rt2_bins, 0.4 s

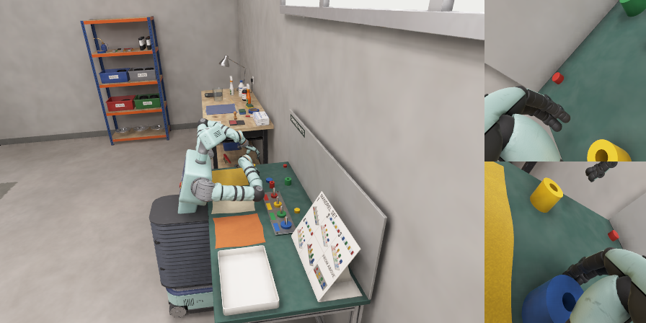R 440 171 26, 1 0 -100, 70 72 0, 74, tips 12 -4 105, 18 82 106, 3 83 105. L 462 347 96, 0 0 -100, -100 0 0, 60, tips 13 -3 105, 18 -75 105, 3 -75 105. Base. Camera 189 -1733 1131, 8 89 -45, 99 -12 -4

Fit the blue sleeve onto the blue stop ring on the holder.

0 128 128 128 128 128 128 57 128 133 128 128 125 128 128 122 128 128 128 128 128 128 128 64 128 128 128 128 128 128 128 128 128 128 128 128
